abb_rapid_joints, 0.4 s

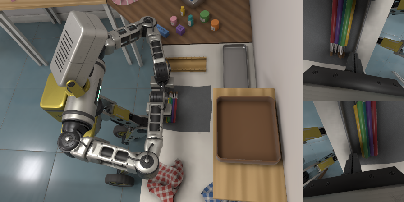R joints 83 15 -96 107 86 -85 3, 329 7 27, -8 0 -100, 100 -1 -8, 2. L joints 65 45 -76 123 78 -98 -15, 332 148 27, -9 0 -100, -100 0 9, 2. Torso joints 325. Base. Camera 549 -502 1222, -20 44 -88, 98 10 -17
T_ROB_R: MoveAbsJ [83.3,14.9,-95.5,107.2,86.3,-85.0,2.9], vmax, fine, tool0;
T_ROB_R: g_MoveTo 1.6;
T_ROB_L: MoveAbsJ [65.2,45.1,-75.5,122.8,78.4,-97.6,-15.1], vmax, fine, tool0;
T_ROB_L: g_MoveTo 1.7;
Set_torso [325.1];
Set_base [0.0,0.0,0.0];

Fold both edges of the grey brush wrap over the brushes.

T_ROB_R: MoveAbsJ [82.5,14.4,-92.3,98.1,95.4,-88.3,-5.7], vmax, fine, tool0;
T_ROB_R: g_MoveTo 0.7;
T_ROB_L: MoveAbsJ [67.0,42.0,-74.0,113.8,86.9,-101.4,-19.9], vmax, fine, tool0;
